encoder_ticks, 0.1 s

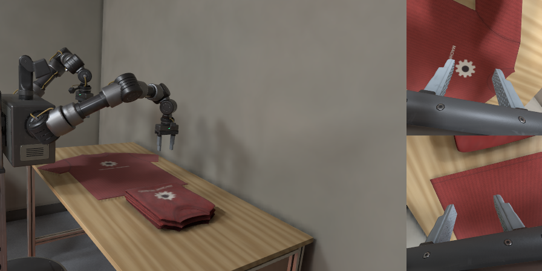R joints 127 24 -137 72 -72 41 41, 612 -341 209, 0 0 -100, -100 1 0, 60. L joints 136 16 -88 120 -77 46 -150, 351 80 308, 0 0 -100, -15 99 0, 61. Torso joints 630. Base. Camera -320 -1766 665, 62 75 -22, 78 -61 10
3493,2320,485,2872,1228,2513,2517,60,3598,2225,1052,3418,1173,2568,342,61,630,0,0,2048

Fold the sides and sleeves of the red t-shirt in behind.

3479,2323,488,2872,1240,2502,2523,60,3639,2259,921,3393,1229,2560,341,60,630,0,0,2048
